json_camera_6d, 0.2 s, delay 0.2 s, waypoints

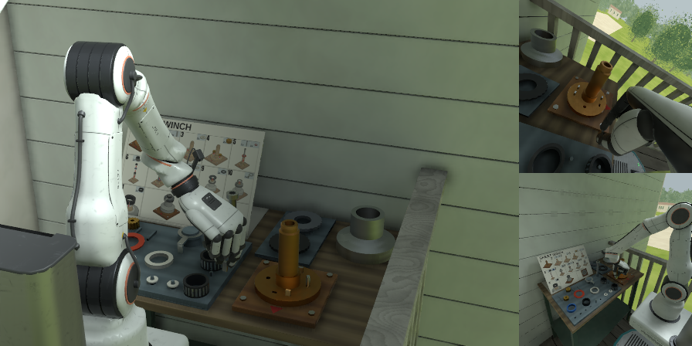R -81 201 1599, 2 87 50, 87 23 -43, 0, tips 21 53 177, 23 81 178, 9 64 89, -14 60 80, -31 60 72. Base. Camera 952, 1 -91 -42
{"arm": {"position": [-0.081, 0.201, 1.599], "rotation": [0.487, -0.445, 0.752, 0.873, 0.227, -0.431], "gripper": 0.000, "thumb": [0.021, 0.053, 0.177], "index": [0.023, 0.081, 0.178], "middle": [0.009, 0.064, 0.089], "ring": [-0.014, 0.060, 0.080], "little": [-0.031, 0.060, 0.072]}, "base": [0.000, 0.000, 0.000]}

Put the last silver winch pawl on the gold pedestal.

{"arm": {"position": [0.021, 0.231, 1.580], "rotation": [0.462, -0.456, 0.761, 0.886, 0.196, -0.420], "gripper": 0.000, "thumb": [0.022, 0.063, 0.173], "index": [0.024, 0.070, 0.175], "middle": [0.009, 0.064, 0.089], "ring": [-0.014, 0.061, 0.080], "little": [-0.030, 0.059, 0.073]}, "base": [0.001, 0.000, 0.000]}
